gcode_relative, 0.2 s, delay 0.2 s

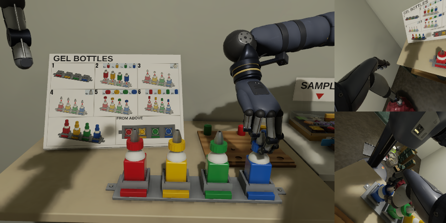R 379 -190 118, 0 0 -100, -81 58 0, 27, tips 14 25 124, 23 68 125, 5 67 125, -9 40 59, -21 40 54. L 523 226 323, 0 0 -100, -100 0 0, 96, tips 15 12 123, 21 -106 124, 4 -106 125, -13 -107 122, -28 -104 102. Base. Camera 201 323 351, 62 -72 -31, -75 -66 2

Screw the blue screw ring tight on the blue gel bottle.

T1 G91 G1 X-0.5 Y-0.1 Z-0.1 A0.0 B-0.4 C-19.3 S11.0
T1 M100 (ring) -0.9 0.7 -0.4
T1 M100 (little) -0.2 0.8 -1.8
